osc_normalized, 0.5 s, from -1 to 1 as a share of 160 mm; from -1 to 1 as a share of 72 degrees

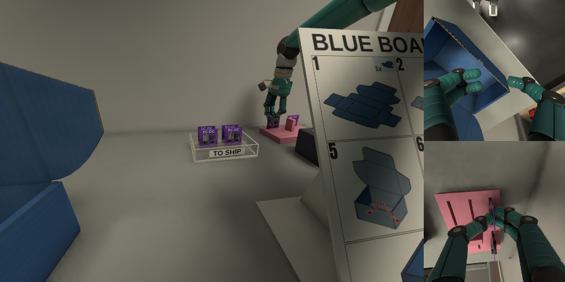R 372 -714 918, 11 -8 -99, 82 -55 14, 0, tips 0 -8 144, 12 6 146, -12 6 147. L 411 138 997, 0 0 -100, -2 100 0, 40, tips 0 29 130, 12 -28 130, -12 -28 130. Base. Head -51 22. Camera 166 -72 1071, 58 -73 -37, -78 -62 0

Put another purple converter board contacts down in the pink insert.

[-0.001, 0.001, -0.007, 0.000, 0.000, 0.000, 0.87, 0.000, -0.095, 0.027, 0.000, 0.079, 0.026, 0.000, 0.102, 0.032, 0.000, 0.000, 0.000, 0.000, 0.000, 0.000, 0.37, 0.000, 0.000, 0.000, 0.000, 0.000, 0.000, 0.000, 0.000, 0.000, 0.000, 0.000, 0.000, 0.000, 0.000]
